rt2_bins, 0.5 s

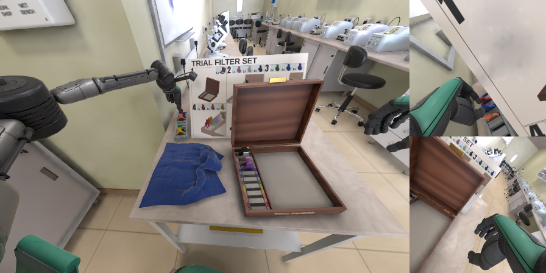R 519 -295 180, 1 0 -100, 97 25 1, 40, tips 15 19 124, 21 74 125, 4 74 125, -12 75 122, -28 77 109. L 705 332 85, 0 -1 -100, -93 -37 1, 2, tips 15 -35 124, 16 -59 125, 6 -44 74, -10 -40 66, -21 -39 59. Base. Head 17 31. Camera 180 26 424, 70 25 -67, 28 -96 -6

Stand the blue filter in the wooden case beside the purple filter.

0 128 128 128 128 128 128 148 128 128 128 128 128 128 128 128 128 128 128 128 128 128 128 128 128 127 128 129 128 249 128 128 128 128 128 128 128 128 128 128 128 128 128 128 128 128 128 128 128 128
